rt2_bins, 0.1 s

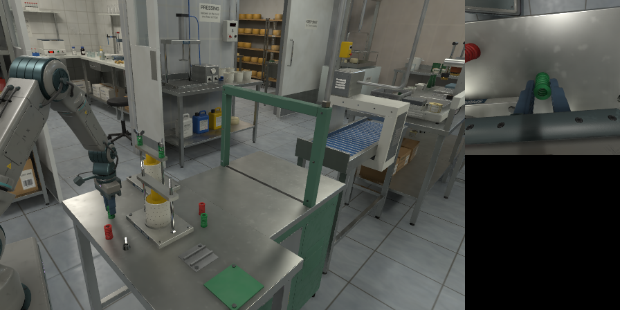R 401 377 35, 0 0 -100, -16 99 0, 23. Base. Camera 196 -613 663, 55 73 -40, 81 -59 4

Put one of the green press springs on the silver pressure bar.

0 128 128 140 128 128 128 255 128 128 128
